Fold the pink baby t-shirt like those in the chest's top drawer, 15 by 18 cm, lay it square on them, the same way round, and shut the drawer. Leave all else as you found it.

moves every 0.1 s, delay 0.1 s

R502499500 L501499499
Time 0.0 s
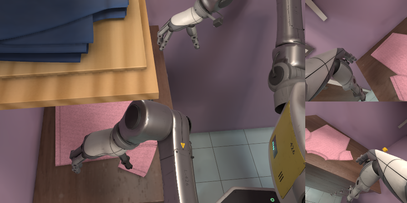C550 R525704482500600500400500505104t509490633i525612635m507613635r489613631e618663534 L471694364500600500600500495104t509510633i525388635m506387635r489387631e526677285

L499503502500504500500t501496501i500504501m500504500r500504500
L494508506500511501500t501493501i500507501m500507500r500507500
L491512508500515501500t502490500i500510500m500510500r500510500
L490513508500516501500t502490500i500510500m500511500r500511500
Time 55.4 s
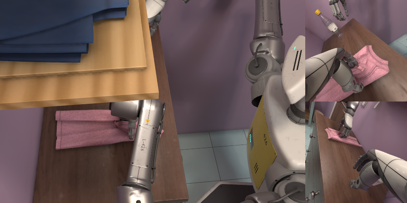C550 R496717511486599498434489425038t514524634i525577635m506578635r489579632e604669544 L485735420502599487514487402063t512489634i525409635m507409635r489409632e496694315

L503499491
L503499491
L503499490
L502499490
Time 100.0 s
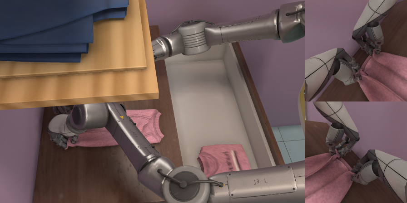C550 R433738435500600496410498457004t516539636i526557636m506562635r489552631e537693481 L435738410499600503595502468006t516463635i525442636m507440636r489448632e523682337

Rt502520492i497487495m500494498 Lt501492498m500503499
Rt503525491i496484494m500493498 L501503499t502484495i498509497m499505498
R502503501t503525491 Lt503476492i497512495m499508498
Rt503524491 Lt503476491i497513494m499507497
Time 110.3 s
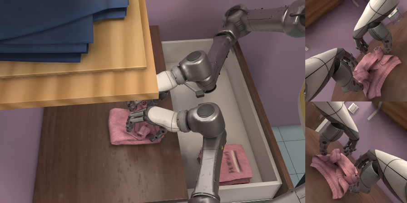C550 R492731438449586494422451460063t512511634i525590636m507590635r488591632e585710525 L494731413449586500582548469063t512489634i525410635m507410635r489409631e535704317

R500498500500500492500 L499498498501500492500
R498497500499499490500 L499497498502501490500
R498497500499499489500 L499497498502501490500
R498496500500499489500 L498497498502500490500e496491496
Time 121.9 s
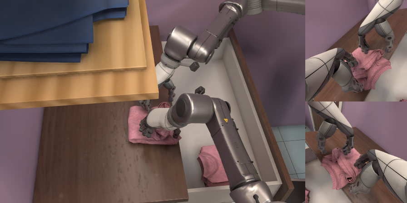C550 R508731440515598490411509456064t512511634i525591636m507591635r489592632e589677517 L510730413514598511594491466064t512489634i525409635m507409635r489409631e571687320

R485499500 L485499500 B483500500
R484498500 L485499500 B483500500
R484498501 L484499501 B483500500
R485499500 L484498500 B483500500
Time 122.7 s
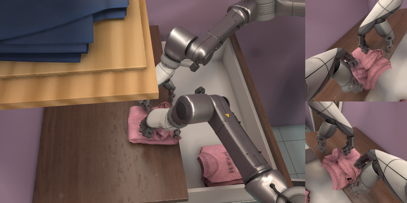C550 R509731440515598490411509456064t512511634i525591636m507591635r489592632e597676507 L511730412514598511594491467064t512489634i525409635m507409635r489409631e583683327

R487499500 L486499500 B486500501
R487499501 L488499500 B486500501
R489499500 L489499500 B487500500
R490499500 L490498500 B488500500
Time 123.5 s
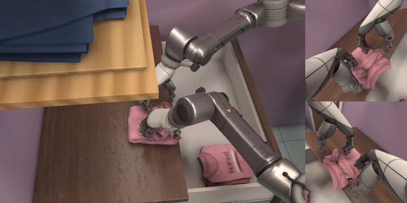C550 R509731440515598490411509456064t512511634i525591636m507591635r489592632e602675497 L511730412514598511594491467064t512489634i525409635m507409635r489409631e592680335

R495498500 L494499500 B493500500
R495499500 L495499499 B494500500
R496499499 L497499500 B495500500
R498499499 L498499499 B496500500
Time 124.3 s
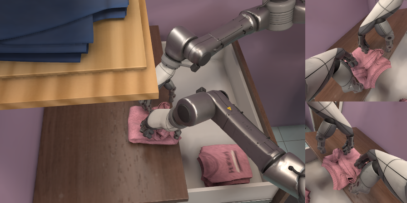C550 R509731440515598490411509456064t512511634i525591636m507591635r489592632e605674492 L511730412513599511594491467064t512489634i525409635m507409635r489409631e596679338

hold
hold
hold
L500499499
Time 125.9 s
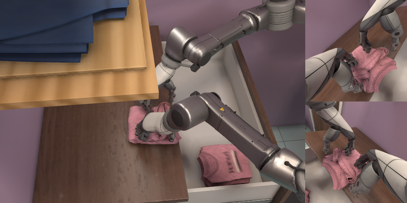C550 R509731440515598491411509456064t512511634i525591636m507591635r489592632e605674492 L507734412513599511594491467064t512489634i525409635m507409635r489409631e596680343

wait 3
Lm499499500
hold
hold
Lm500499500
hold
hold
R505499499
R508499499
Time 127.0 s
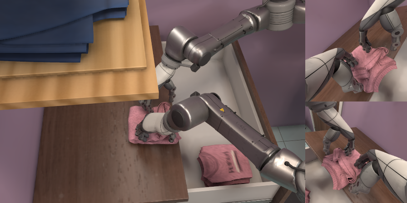C550 R509731440515598491411509456064t512511634i525591636m507591635r489592632e605674492 L507735412513599511594491467064t512489634i525409635m506409635r489409631e596680343

R509499500
R509499499
R509500499
R509500499
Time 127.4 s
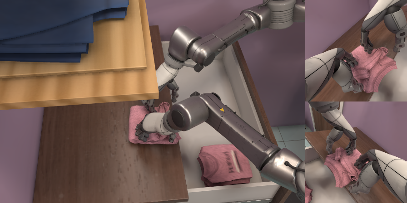C550 R512731440514598491411509456064t512511634i525591636m507591635r489592632e606675495 L507735412513599511594491467064t512489634i525409635m506409635r489409631e596680343

R509500499
R509500499
R509499500
R509499500
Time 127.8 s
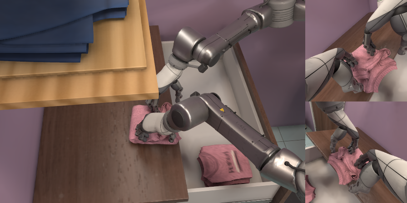C550 R515731439515598491411509456064t512511634i525591636m507591635r489592632e608676499 L507735412513599511594491467064t512489634i525409635m506409635r489409631e596680343

R509500499
R509500498
R509499499
R509499500
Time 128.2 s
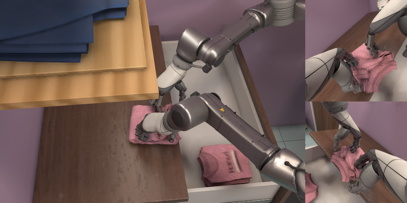C550 R518731439515598490411509456064t512511634i525591636m507591635r489592632e610676502 L507735412513599511594491467064t512489634i525409635m506409635r489409631e596680343

R509499500
R509500499
R509500499
R509500499 Lm501499500
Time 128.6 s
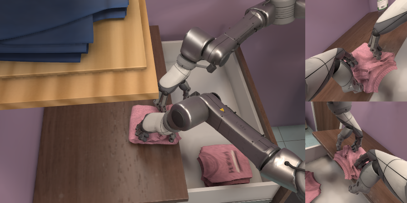C550 R521731440514598490411509456064t512511634i525591636m507591635r489592632e611677504 L507735412513599511594491467064t512489634i525409635m506409635r489409631e596680343

R508500499
R508501500
R509501500 Lm500499500
R509500499
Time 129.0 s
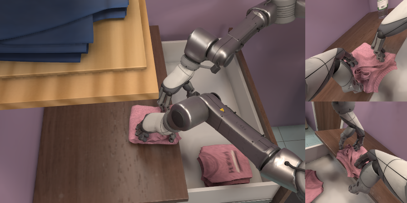C550 R524732440515598491411509456064t512511634i525591636m507591635r489592632e613678507 L507735412513599511594491467064t512489634i525409635m507409635r489409631e596680343

R509500499
R508500500 Lm499499500
R506500500
hold
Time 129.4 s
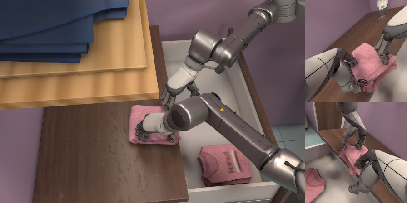C550 R528733440515598491411509456064t512511634i525591636m507591635r489592632e614679509 L507735412513599511594491467064t512489634i525409635m507409635r489409631e596680343

Lm500500501
hold
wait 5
R501497499 L502497498
R501496499 L503495498m500499500
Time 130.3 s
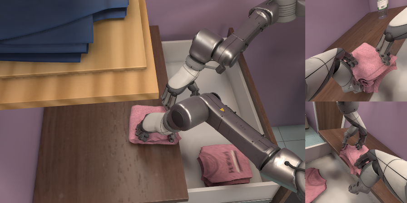C550 R528733440515598490411509456064t512511634i525591636m507591635r489592632e615679509 L507735412513599511594491467064t512489634i525409635m507409636r489409631e596680343

R501495499 L503493499
R501495499 L503493500
R501495499 L503492499
R501495500 L504492499m500501500
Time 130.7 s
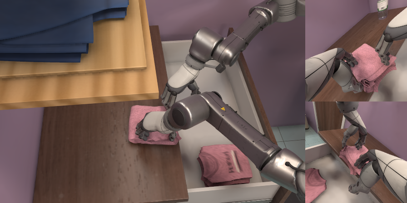C550 R528731440515598491411509456064t512511634i525591636m507591635r489592632e614678509 L508733412513599511594491467064t512489634i525409635m507408636r489409631e596679342

R501495500 L504493499
R501496499 L504494500
R500498499499502503500 L508496499500500501500
R500500500498503505500 L513498499501499503500
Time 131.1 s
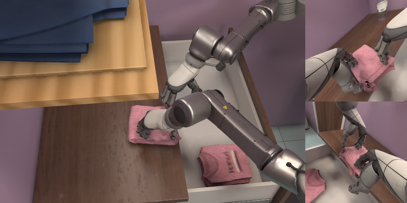C550 R528730440515598490411509456064t512511634i525591636m507591635r489592632e614677510 L508730412513599511594491467064t512489634i525409635m507409636r489409631e595679341

R500501500498503506500e504505504 L516500498501499503500
R499500500498504506500 L516500498501499503500
R500501501498504506500 L515500498501499502500
R500502501498503506500 L516501499501499502500
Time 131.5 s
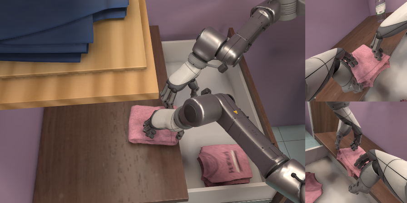C550 R526730440506599487408501460064t512511634i525591636m507591635r489592632e617679512 L514730412508599512595496468064t512489634i525409635m507409636r489409631e597682334

R499501500498503506500 L515501499501499503500
R499501499498504506500 L515501499501500503500
R500500499 L510500499
hold
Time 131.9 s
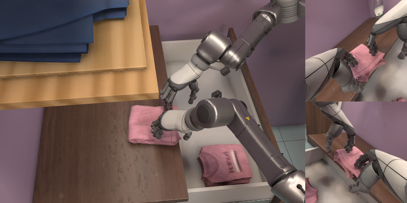C550 R525731440497599484407492465064t512511634i525591636m507591635r489592632e620684514 L519731412504599513595500469064t512489634i525409635m507409636r489409631e599687328

hold
hold
R501501499499501503500t501503500i500497500m500497500r500497500 L502500499501498503500t501496500i500504500m500504499r500503500
R501501499498503506500i500499500m500499500r500495500 L504501499502497507500t500497500i500502500m500501499r500506500e504508495
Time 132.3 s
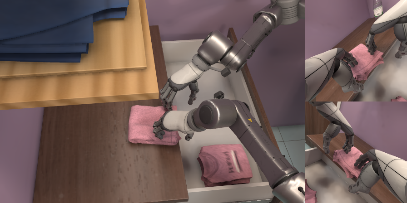C550 R525731440496599484406491466064t512511634i525591636m507591635r489592632e620685514 L520731412504599514595500469064t512489634i525409635m507409636r489409631e599687327

R501502499498504506500t501510500i500495500m500497500 L505503500503497508500t501490500i500505500m500503500r500506500
R501503498498504506500t500502500i500498500m500498500r500499500 L504503500503498508500t500498500i500502500m500502500r500501500
R500503498498503506500t500504500i500497500r500499500 L504503500503498508500t500496500i500503500m500502500r500502500
R500503499498503507500t500498500i500499500m500498500 L504503500502497508500t500502500i500501500r500499500
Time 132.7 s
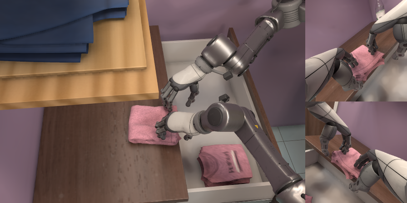C550 R525732440487597481406482471054t513517634i525587636m507588635r489587632e623690514 L521732412493598517596511473053t513482634i525414635m506413635r489414631e602691324

R501503499498504506500m500499500 L504503500502497508500i500500501
R501503499498504506500 L504503500503497509500i500499500
R500502498498503507500 L504503500503498509500
R500503498498503507500 L504503500503498508500
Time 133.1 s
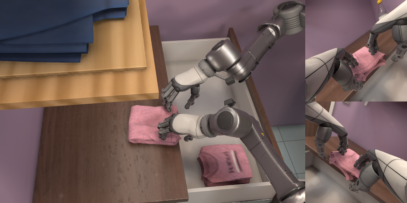C550 R524733440478595479407473476054t513516634i525586636m507586635r489587632e627697514 L521733412481596519595524478054t513484634i525414636m506413635r489414631e606699323

R500503499498504506500 L503504500503497508500
R500503499498504506500 L504504500502497508500
R501502499 L503502500
hold
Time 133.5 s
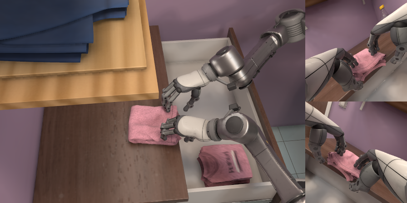C550 R523735439468592478408464482054t513516634i525586636m507586635r489587632e631705512 L522735412469592522592535482055t513484634i525414635m506413635r489413631e610706323

hold
hold
hold
R501501500500500501500 L501501499501500501500
R501503500499501501500 L501503499501499502500
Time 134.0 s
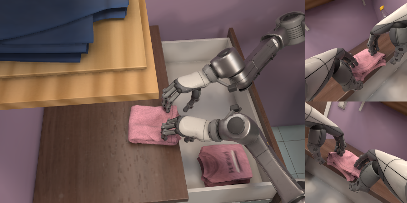C550 R523735439467592478409463483054t513516634i525586636m507586635r489587632e631706511 L522735413468592522592536483055t513484634i525414635m506413635r489413631e611707323

R501504499499501501500 L502504500501499502500
R501503499499501502500 L502504500
R501503499 L501504500501499502500
R501504499 L501504500
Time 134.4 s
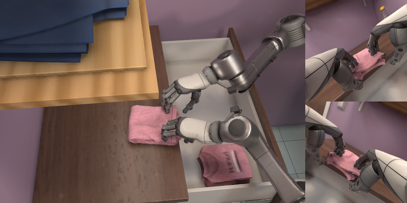C550 R523737439465591477409461484054t513516634i525586636m507586635r489587632e632709510 L522737413466591523591538484055t513484634i525414635m506413635r489413631e612709323

R501504499499501502500 L501504500501499502500
R502504499 L501504499e501502502
R502504499499501502500 L501504499501499501500e501502502
R501503499 L501503500501500502500e502503503
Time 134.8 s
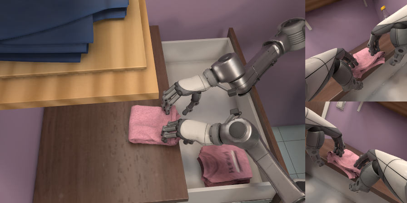C550 R523739439463590477410459485054t513516634i525586636m507586635r489587632e634712509 L522739413463590523590541486055t513484634i525414635m506413635r489413631e614711324

R501502499 L501503500501500501500
hold
hold
hold
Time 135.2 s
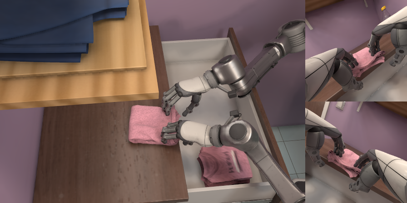C550 R523740439462589476410458486054t513516634i525586636m507586635r489587632e635713508 L522740413462589524590542486055t513484634i525414635m506413635r489413631e615712324

hold
R502500500499499502500 L504500500500499502500m500501501
R503500500499499503500 L506500501501498503500
R504501500499499504500 L506500501501498504500
R504501500499499504500 L506500501501498504500m500501500
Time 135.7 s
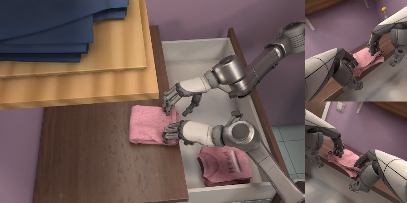C550 R523740439460588475412455486054t513516634i525586636m507587635r489587632e636714508 L523740413459588524589545488055t513484634i525413635m506413636r489413631e616714325

R504501500499498504500m499499500 L506501500501498504500
R504501500499498504500 L506501500501498504500
R504500500499499504500 L506500501501498504500m500501499
R504500500499499504500m500499500 L506500501501498504500
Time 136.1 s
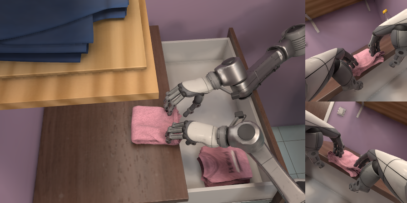C550 R524741439455585473415450484054t513516634i525586636m506586635r489587632e640718508 L525741414453585524586550491054t513484634i525413635m506414636r489413631e619718325

R504501501498499503500 L506501501500497504500
R503501500498499503500 L505501501500497504500
R503501500499499504500 L506501501501498504500
R504501500499498504500m501499500 L506501500501498504500
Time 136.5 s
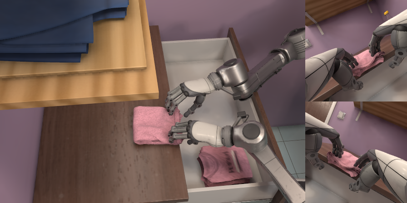C550 R525741439451582470418446484054t513516634i525586636m506586635r489587632e643721507 L526741414448582523584555495054t513484634i525413635m506414635r489413631e622721327

R504501500499498504500 L506501500501498504500
R504501501499499504500 L506501501501498504500
R504501500499499504500 L506501501501498503500
R503500500499499503500 L505500500501498503500m500499500
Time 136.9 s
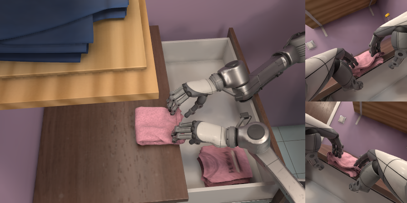C550 R526742440447579468421441483054t513516634i525586636m507586635r489587632e647724506 L528742415442579522580559498054t513484634i525413635m506414635r489413631e625724328

R502500500499499502500
L502500500
hold
Lm500501500
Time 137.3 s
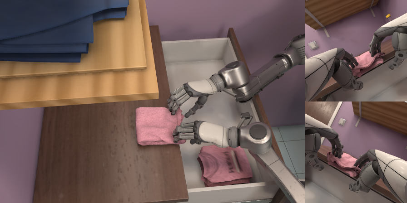C550 R527742440446577466423439483054t513516634i525586636m507586635r489587632e648726505 L529742415440577522579561500055t513484634i525413635m506413635r489413631e626726329

hold
Rm499500500 L501499499500500501500
Rm499500499 L501499499500500502500e498498500
L501500499499500504500e499499500
L500501498499500506500e501501501
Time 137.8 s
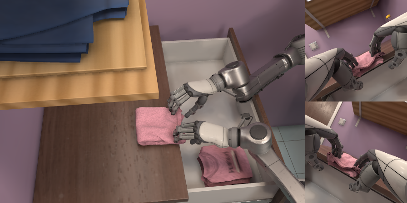C550 R527742440446577466423439483054t513516634i525586636m506586635r489587632e649726505 L529742415439576521578563499054t513484634i525413635m506414635r489413631e626726329

L500502499499500507500
L500501499499499506500
L501501499500500506500
Rm500499501 L501501499500500505500
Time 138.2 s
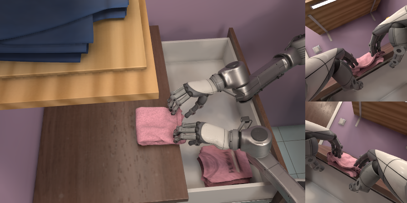C550 R527742440446577466423439483054t513516634i525586636m506586635r489587632e649726505 L529743415432571520572569499054t513484634i525413635m506414635r489413631e627727329

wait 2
Rm501499500
Rm501499500
Rt501504500i500496500m500496500r500496500 L500498499t501496500i500504500m500503500r500504500
R500498498t501505500i500495500m500495500r500495500 L499497499t501495500i500505500m500505500r500505500
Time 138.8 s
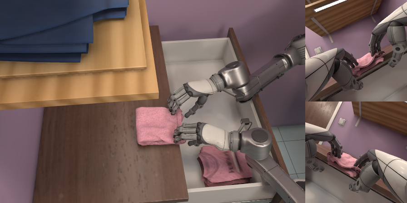C550 R527742440446577466423439483054t513516634i525586636m507586636r489587632e649726505 L529743415430568520570572499054t513484634i525414635m506414635r489413631e628727330

R499497498i500495500m500495500r500495500 L499496499i500505500r500505500
R499496499t501504500i500494500m500494500r500494500 L499496499t501496500i500505500m500505500r500505500
R499496499t501504500i500494500m500494500r500495500 L500496499t501496500i500505500m500505500r500505500
R499497499t501504500i500494500m500494500r500494500 L500496499i500505500m500505500r500505500
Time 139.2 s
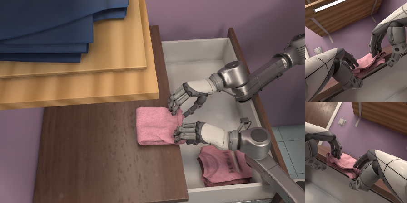C550 R526741440446577466423439483042t514521634i525579636m507580636r489579632e648726505 L528742415430568520570572499043t514479634i525420635m506420635r489420632e628727330

R499497499t501504500i500494500m500494500r500494500 L499496499t501497500i500505500m500505500r500505500
R499497499t501504500i500494500m500494500r500494500 L499497500t501497500i500505500m500505500r500505500
R499497499t501504500i500494500m500494499r500494500 L499497500t501496500i500505500m500505500r500505500
R499497499t501504500i500494500m500493499r500494500 L500496500i500505500m500505500r500506500
